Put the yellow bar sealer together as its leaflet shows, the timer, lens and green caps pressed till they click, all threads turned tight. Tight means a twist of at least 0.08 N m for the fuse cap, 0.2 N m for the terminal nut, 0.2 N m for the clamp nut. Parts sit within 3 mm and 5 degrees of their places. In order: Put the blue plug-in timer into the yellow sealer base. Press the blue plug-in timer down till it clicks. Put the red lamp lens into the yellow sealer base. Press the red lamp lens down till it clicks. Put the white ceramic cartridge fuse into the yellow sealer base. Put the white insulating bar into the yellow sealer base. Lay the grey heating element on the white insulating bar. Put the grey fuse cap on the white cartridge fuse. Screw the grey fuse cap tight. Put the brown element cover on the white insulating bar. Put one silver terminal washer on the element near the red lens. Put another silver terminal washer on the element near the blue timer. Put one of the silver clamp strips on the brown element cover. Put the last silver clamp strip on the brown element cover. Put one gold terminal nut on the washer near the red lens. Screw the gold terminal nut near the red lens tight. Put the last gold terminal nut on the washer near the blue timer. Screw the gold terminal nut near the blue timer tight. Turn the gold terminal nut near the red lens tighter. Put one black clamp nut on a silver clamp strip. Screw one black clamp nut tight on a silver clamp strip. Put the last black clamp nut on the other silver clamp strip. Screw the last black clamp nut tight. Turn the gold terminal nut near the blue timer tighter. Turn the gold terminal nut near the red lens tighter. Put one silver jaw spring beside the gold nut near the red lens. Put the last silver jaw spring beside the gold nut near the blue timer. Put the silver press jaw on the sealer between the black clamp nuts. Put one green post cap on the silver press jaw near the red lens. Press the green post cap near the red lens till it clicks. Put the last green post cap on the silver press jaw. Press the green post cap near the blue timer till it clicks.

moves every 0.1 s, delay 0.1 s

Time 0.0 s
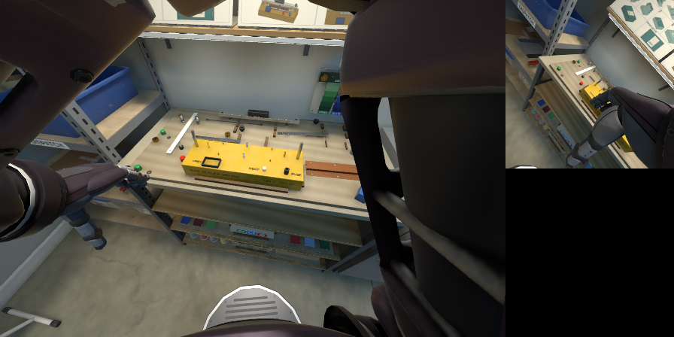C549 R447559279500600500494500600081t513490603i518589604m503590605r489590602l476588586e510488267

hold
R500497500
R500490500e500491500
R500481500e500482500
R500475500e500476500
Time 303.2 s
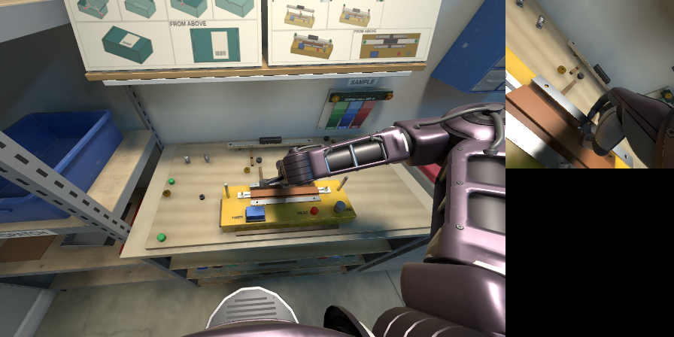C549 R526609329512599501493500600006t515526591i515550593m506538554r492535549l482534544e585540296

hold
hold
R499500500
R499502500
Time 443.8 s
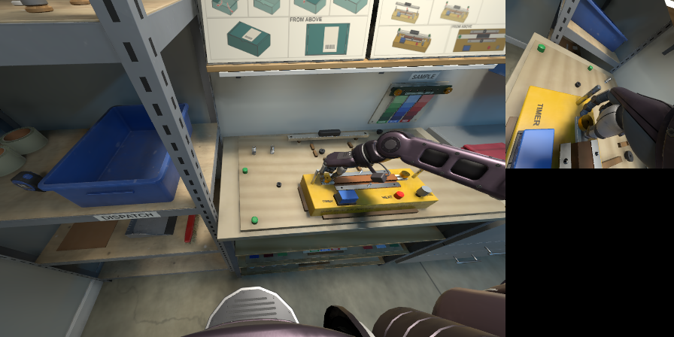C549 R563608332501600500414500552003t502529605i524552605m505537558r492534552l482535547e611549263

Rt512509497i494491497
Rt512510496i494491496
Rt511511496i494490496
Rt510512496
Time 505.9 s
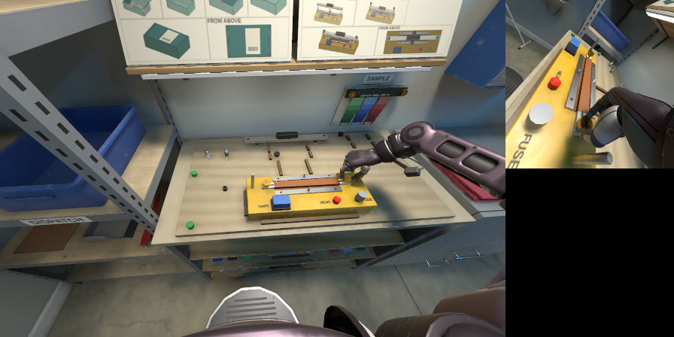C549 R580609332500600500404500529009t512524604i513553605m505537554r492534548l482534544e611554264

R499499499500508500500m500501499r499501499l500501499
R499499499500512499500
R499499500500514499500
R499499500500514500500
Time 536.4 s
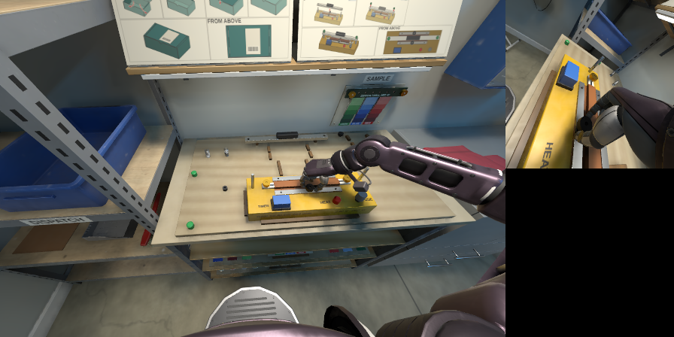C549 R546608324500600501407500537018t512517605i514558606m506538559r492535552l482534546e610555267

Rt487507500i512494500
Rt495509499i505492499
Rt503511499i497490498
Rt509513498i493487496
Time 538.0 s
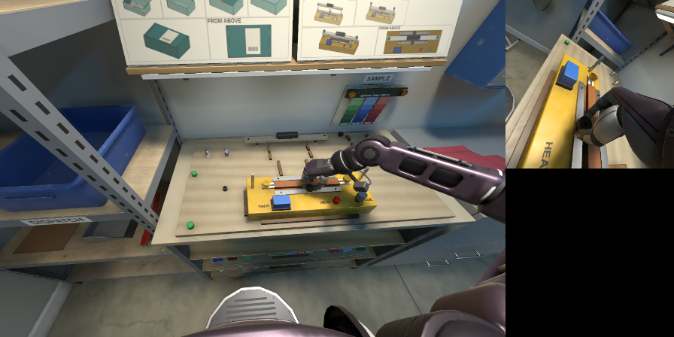C549 R546608324500600500407500537013t512521605i513554606m506538559r492535552l482534546e610555266

Rt499497499i501503499
Rt492499500i507501500
Rt487503500i513497500
Rt486506500i514494500
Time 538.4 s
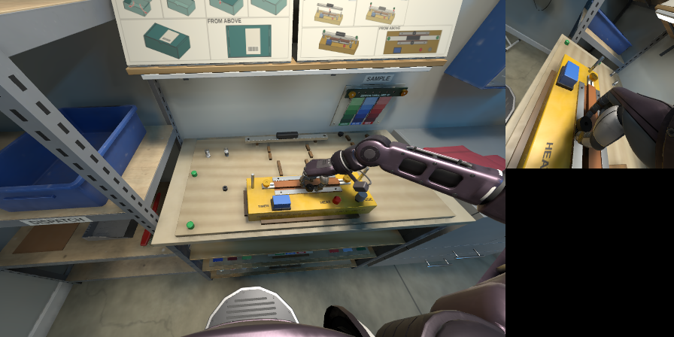C549 R546608324500600501407500537018t509518604i516557606m506538559r492535552l482534546e610555267

Rt491508500i508493499
Rt500510500i500491499
Rt507512499i494488497
Rt510512499i493488497
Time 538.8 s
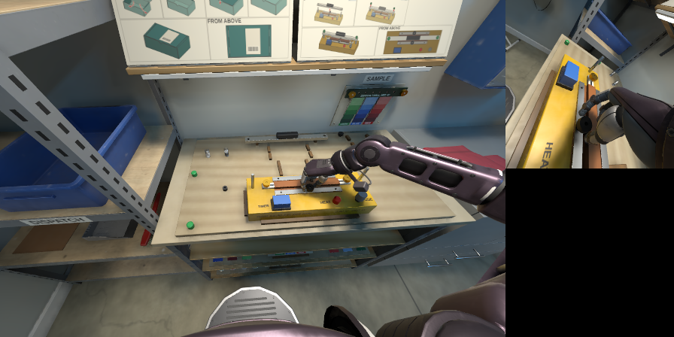C549 R546608324500600501407500537005t500526605i526549605m506538559r492535552l482534546e610555267

Rt510507499i494491497
Rt510506499i494492497
Rt510507498
Rt511508498i494492496
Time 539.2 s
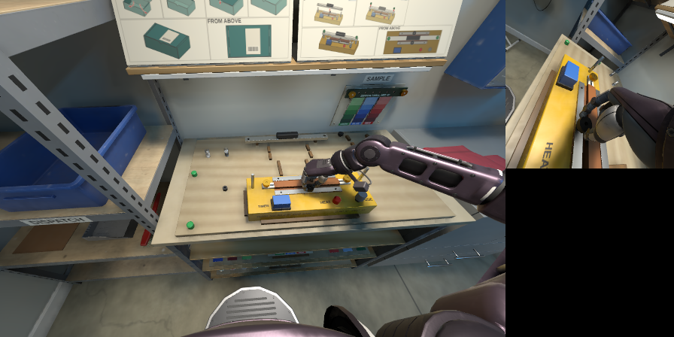C549 R546608324500600501407500537006t503526605i523549606m506538559r492535552l482534546e610555267

Rt511509498i494491496
Rt511510497i494491496
Rt510511497i495490496
Rt509512496
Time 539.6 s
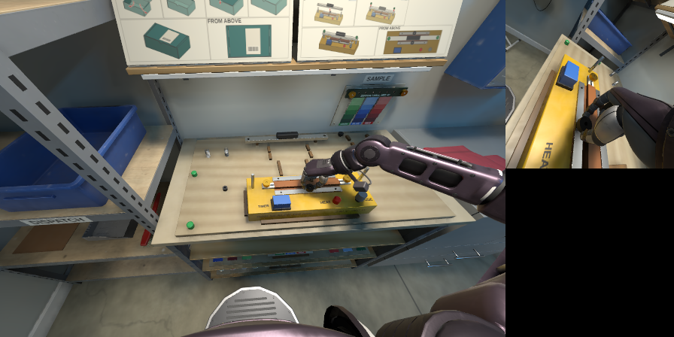C549 R546608324500600501407500537010t508522605i516552606m506538559r492535552l482534546e610555267

hold
Rt503498500i499502500
Rt502496500i499505500
Rt500496500
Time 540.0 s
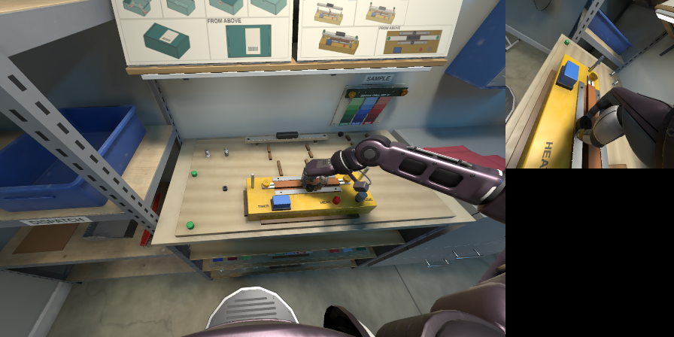C549 R546608324500600501407500537013t513521605i513554606m506538559r492535552l482534546e610555266

Rt495498500i505503500
Rt488501500i511499500
Rt485505500i514495500
Rt489507500i511493500
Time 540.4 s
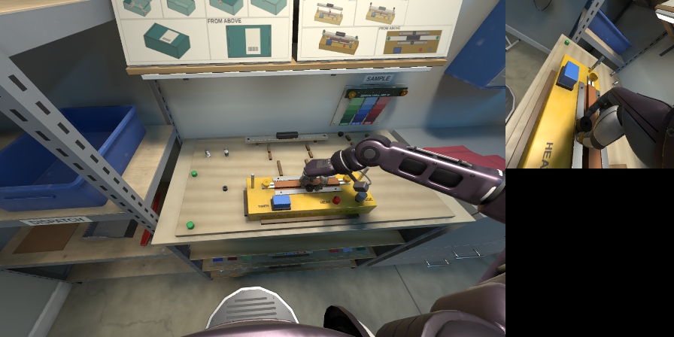C549 R546608324500600501407500537017t506518605i520557606m506538559r492535552l482534546e610555267

Rt497509499i503491499
Rt505511499i496489498
Rt509512498i493487496
Rt510507500i494491497
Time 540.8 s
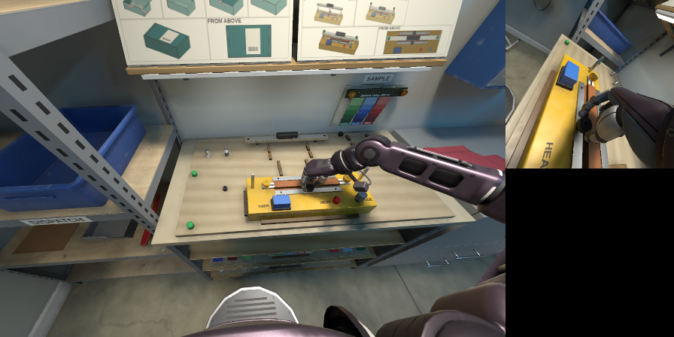C549 R546608324500600501407500537004t501527604i525548605m506538559r492535552l482534546e610555267

hold
Rt510507499i494492497
Rt511508498i494492496
Rt511508497i493492496
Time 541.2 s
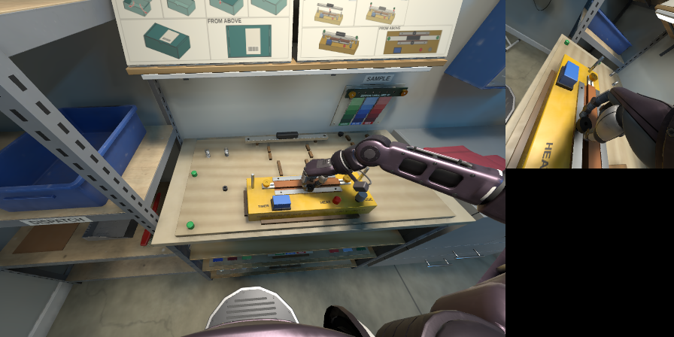C549 R546608324500600501407500537006t503525605i523549606m506538559r492535552l482534546e610555267

Rt512509497i494491496
Ri494490496
Rt510512497
hold
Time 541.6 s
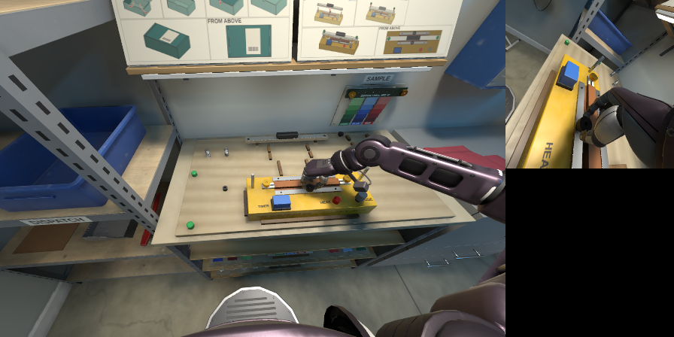C549 R546608324500600501407500537011t509522605i515552606m506538559r492535552l482534546e610555267

Rt504500499i499501500
Rt502497499i499504500
Rt501496499i499505500
Rt497497500i502503500
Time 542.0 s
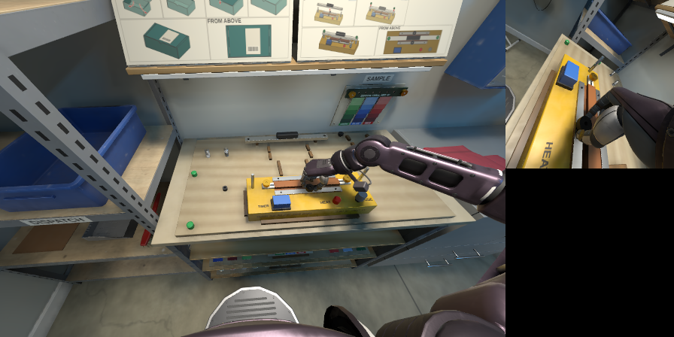C549 R546608324500600500407500537015t514519604i513555606m506538559r492535552l482534546e610555267

Rt491500500i509500500
Rt486504500i513496500
Rt486507500i513494500
Rt493508500i506493499
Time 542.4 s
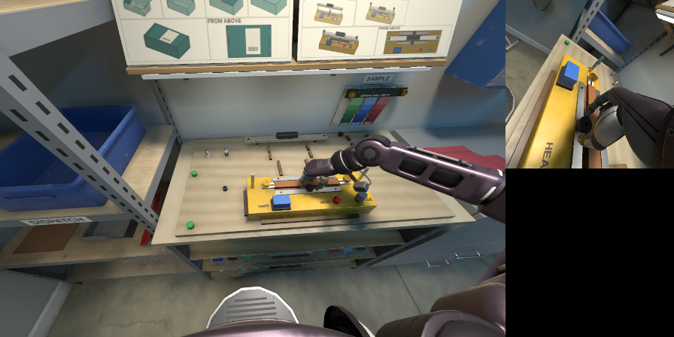C549 R546608324500600501407500537015t503519604i523555606m506538559r492535552l482534546e610555267

Rt502510500i499490498
Rt509512499i494488497
Rt511508500i494490498
Ri494491497
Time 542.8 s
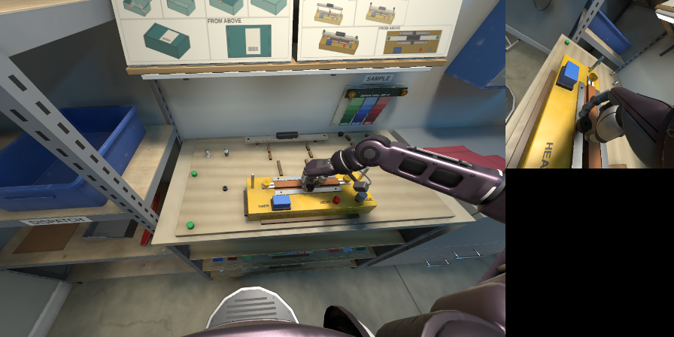C549 R546608324500600501407500537004t501527604i525548605m506538559r492535552l482534546e610555266

Rt510507499
Rt510508498i494492496
Rt511508498i493492496
Rt512509497
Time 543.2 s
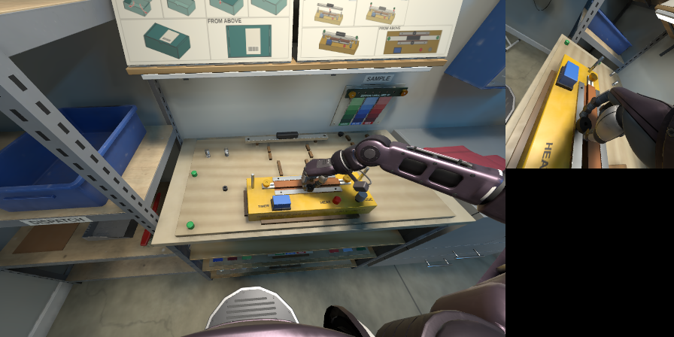C549 R546608324500600501407500537006t503525605i523550606m506538559r492535552l482534546e610555267

Rt512510497i494491496
Ri496489496
Rt510513496
Rt505501500i497500500
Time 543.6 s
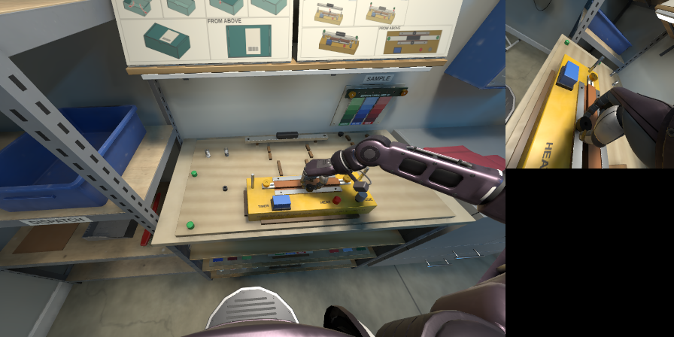C549 R546608324500600501407500537012t510521605i515553606m506538559r492535552l482534546e610555267

Rt504498500i498503500
Rt502496500i498505500
Rt499497499i500504499
Rt493499500i506502500
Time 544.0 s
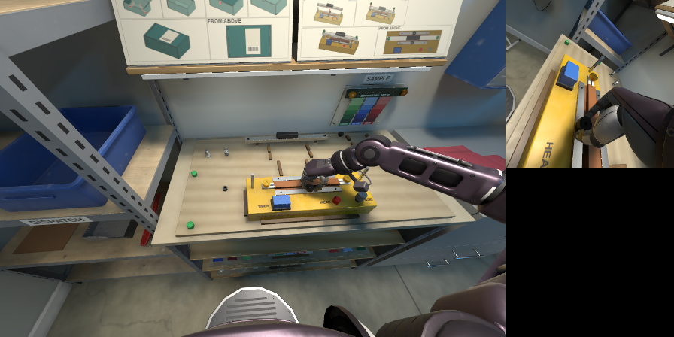C549 R546608324500600501407500537016t514518605i512556606m506538559r492535552l482534546e610555267

Rt487503500i512498500
Rt485506500i514494500
Rt490508500i509492500
Rt499509500i502491499
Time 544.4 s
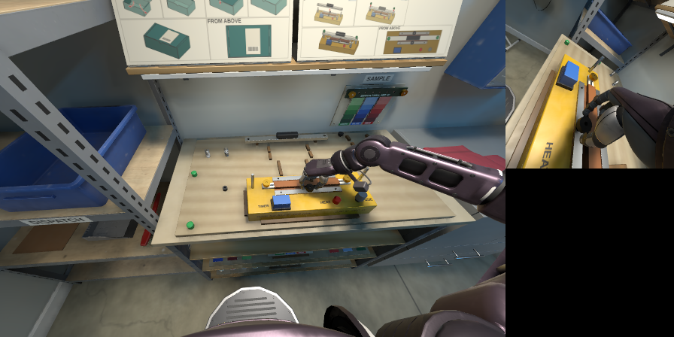C549 R546608324500600501407500537013t500521605i525554606m506538559r492535552l482534546e610555267

Rt507512499i495489497
Rt510512498i493488496
Rt510507499i494491497
Rt510507499
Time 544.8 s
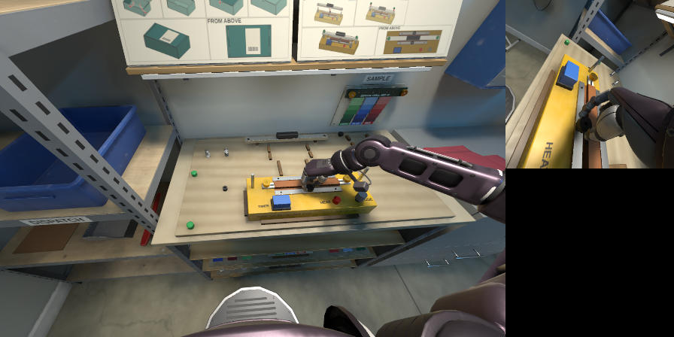C549 R546608324500600501407500537004t501527605i525549605m506538559r492535552l482534546e610555266

Rt510507499i494491497
R499500499t511508498i494492496
Rt511508497i493491496
Rt512510497i494491496
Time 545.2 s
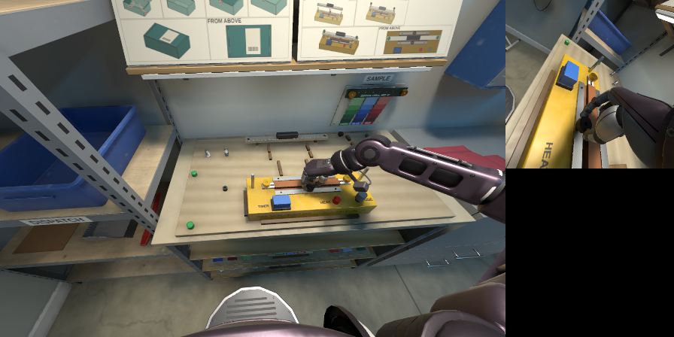C549 R546608324500600501407500537008t504524605i521550606m506538559r492535552l482534546e610555267

Ri495490496
Rt510512497
Rt509513496i498489496
Rt505499499i498502500
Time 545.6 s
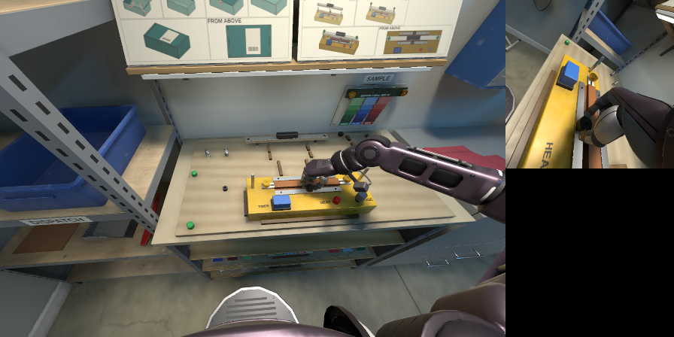C549 R546609324500600501407500537012t510521605i515553606m506538559r492535552l482534546e610555266

Rt504496500i498504500
Rt501496500i499505500
Rt495497500i503503500
Rt489501500i510500500
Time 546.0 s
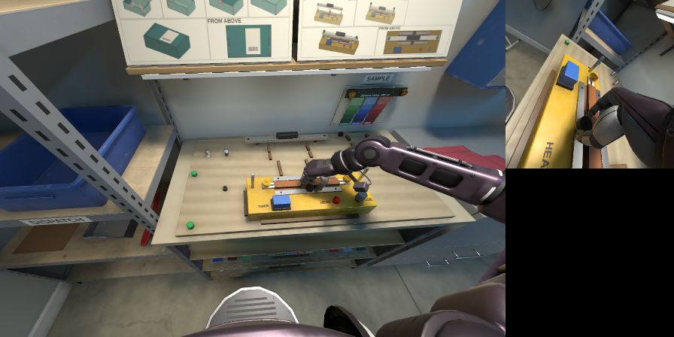C549 R546609323500600501407500537017t514518605i512557605m506538559r492535552l482534546e610555267

Rt485505500i514495500
Rt487507500i512493500
Rt495509500i505492499
Rt504511499i497489498
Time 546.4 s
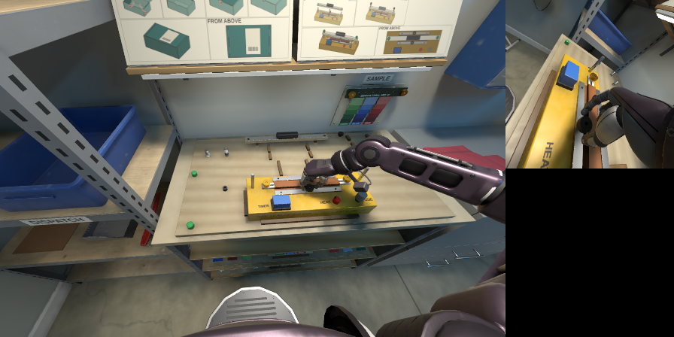C549 R546609324500600501407500537011t499522605i527553606m506538559r492535552l482534546e610555266

Rt510513499i493487497
Rt511508499i494490497
Ri494491497
Rt510507499
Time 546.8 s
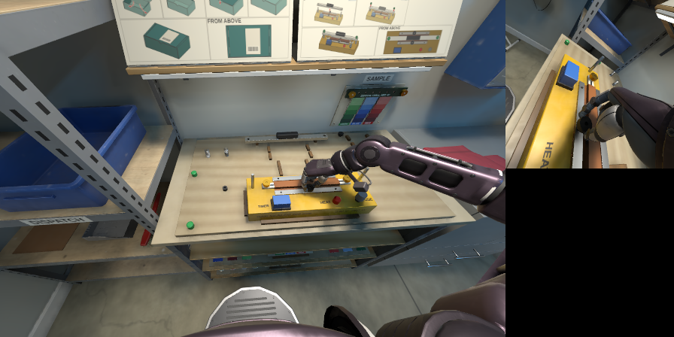C549 R546608324500600501407500537004t502526605i525548606m506538559r492535552l482534546e610555266

Rt510508498i493492496
Rt511508498i493492496
Rt512509497i493491496
Rt512510497i494490496
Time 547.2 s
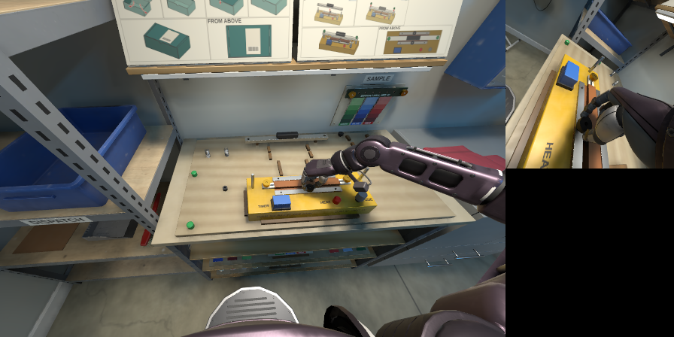C549 R546609323500600500407500537009t504523605i520551606m506538559r492535552l482534546e610555267

Rt511512497
hold
Rt505501500i498501500
Rt503498500i498503500
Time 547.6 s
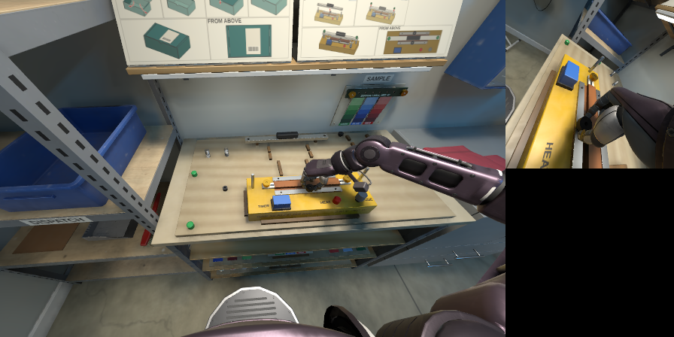C549 R546609324500600501407500537012t512521605i514553606m506538559r492535552l482534546e610555266

Rt502496500i498505500
Rt498497499i501503499
Rt492499499i507501499
Rt486503500i512497500
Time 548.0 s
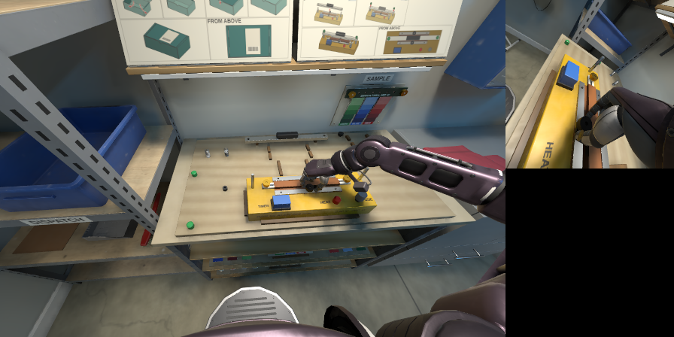C549 R546609324500600501407500537017t513518605i513557605m506538559r492535552l482534546e610555266

Rt486506500i514494500
Rt491508500i508493500
Rt500510500i500491499
Rt507512499i494488497
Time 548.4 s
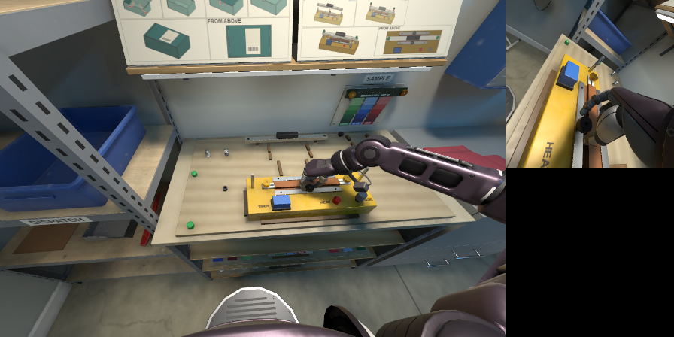C549 R546609324500600501407500537009t498524605i527551605m506538559r492535552l482534546e610555266

Rt510512499i493488497
R499500500t510507499i494491497
Rt510507499
Rt511507498
